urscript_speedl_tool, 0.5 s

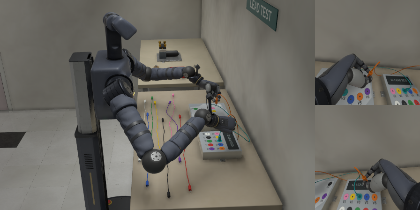R 312 839 1518, 16 65 74, 98 0 -21, 1, tips 14 35 124, 16 58 125, 6 44 66, -10 42 59, -22 40 54. L 302 839 1813, 20 65 -73, -97 0 -26, 2, tips 14 -35 124, 16 -58 125, 7 -44 66, -10 -41 59, -22 -40 54. Base. Camera 1008, -1 43 90, 100 2 0

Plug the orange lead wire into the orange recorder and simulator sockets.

speedl(in_tool([-0.106, -0.029, 0.043, -0.50, 0.11, 0.49]), a=5) # right
rq_move(255) # right
set_thumb([0.001, 0.005, -0.002]) # right
set_index([0.000, -0.004, -0.001]) # right
set_middle([0.000, 0.002, -0.002]) # right
set_ring([0.000, 0.000, -0.002]) # right
set_little([0.000, 0.000, 0.000]) # right
speedl(in_tool([-0.107, 0.057, 0.034, 0.54, 0.11, -0.40]), a=5) # left
rq_move(255) # left
set_thumb([0.000, -0.005, -0.001]) # left
set_index([0.001, 0.006, -0.002]) # left
set_middle([0.000, 0.000, 0.000]) # left
set_ring([0.000, -0.002, -0.002]) # left
set_little([0.000, 0.000, 0.000]) # left
set_base([0.000, 0.000, 0.000])
